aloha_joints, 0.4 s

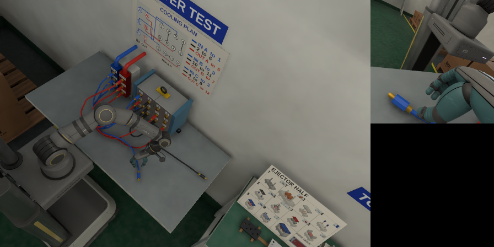R joints 7 69 -48 74 29 96 172, 332 -251 61, -23 -14 -96, -72 69 7, 24, tips 13 21 105, 18 57 105, 3 58 105. Torso joints 576. Base. Camera -93 -570 1392, 50 19 -84, 61 -77 19
[0.117, 1.201, -0.829, 1.296, 0.499, 1.680, 2.994, 0.30, 0.013, 0.021, 0.105, 0.018, 0.057, 0.105, 0.003, 0.058, 0.105, 0.576, 0.000, 0.000, 0.000]

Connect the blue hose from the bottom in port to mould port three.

[0.150, 1.229, -0.825, 1.298, 0.500, 1.641, 2.966, 0.30, 0.013, 0.021, 0.105, 0.017, 0.058, 0.105, 0.003, 0.058, 0.105, 0.576, 0.000, 0.000, 0.000]
